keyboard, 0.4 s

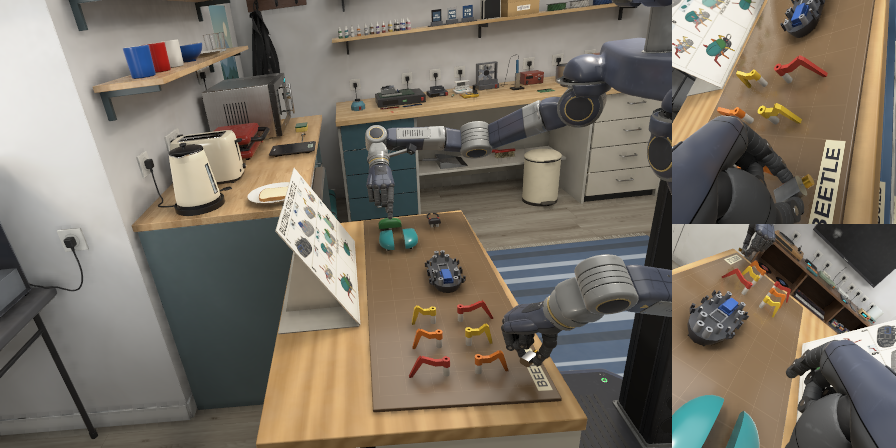R 89 539 1205, -1 97 -25, -3 -25 -97, 62, tips 15 -6 124, 15 99 125, 6 44 74, -10 40 66, -22 39 59. L 281 605 650, 0 100 0, 63 0 -78, 6, tips 15 -31 124, 16 -60 125, 7 -44 64, -9 -41 57, -21 -41 52. Base. Camera 1480, -5 42 91, 99 12 0

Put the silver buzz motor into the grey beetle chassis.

L> a20 r22 w87 q12 x6 middle 0 -1 0 ring -1 -2 -1 little 0 -1 -1
